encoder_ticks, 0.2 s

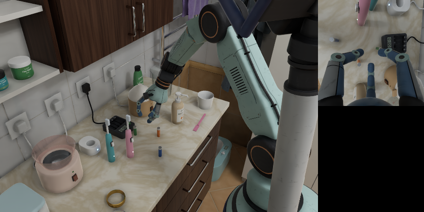R joints 26 29 103 43 44 -24, 497 -136 128, 27 33 -90, 83 -56 4, 40, tips 0 -28 147, 24 14 147, -24 14 147. Torso joints 281. Camera -40 613 814, 44 -69 -57, -84 -54 0
2348,2374,3222,2532,2548,1770,40,0,-28,147,24,14,147,-24,14,147,281

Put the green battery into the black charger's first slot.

2312,2383,3215,2515,2462,1798,40,0,-29,146,24,14,147,-24,14,147,281
